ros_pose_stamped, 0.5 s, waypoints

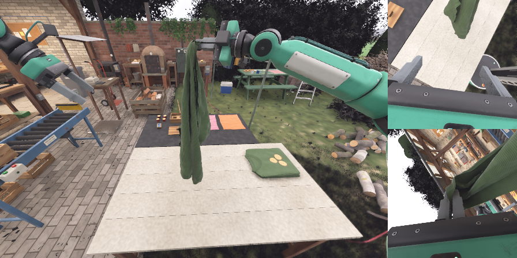R 672 -41 834, 54 84 -1, -41 25 -88, 3. L 573 341 703, 20 -54 -82, -94 -35 1, 110. Base. Head -2 36. Camera 144 -2 861, 81 -3 -59, -4 -100 0
right_pose: {position: {x: 0.6725, y: -0.0414, z: 0.8339}, orientation: {x: -0.613, y: 0.362, z: -0.024, w: 0.702}}
right_gripper: {position: 0.0028}
left_pose: {position: {x: 0.5734, y: 0.3414, z: 0.7030}, orientation: {x: 0.785, y: -0.543, z: 0.244, w: 0.172}}
left_gripper: {position: 0.1095}
base: {forward: 0.0000, left: 0.0000, turn_left: 0.000}
head: {pan: -0.041, tilt: 0.629}

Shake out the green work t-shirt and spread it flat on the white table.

right_pose: {position: {x: 0.6764, y: -0.0310, z: 0.8301}, orientation: {x: -0.619, y: 0.485, z: 0.060, w: 0.615}}
right_gripper: {position: 0.0000}
left_pose: {position: {x: 0.5735, y: 0.3410, z: 0.7032}, orientation: {x: 0.785, y: -0.543, z: 0.244, w: 0.172}}
left_gripper: {position: 0.1100}
base: {forward: -0.0001, left: -0.0001, turn_left: 0.000}
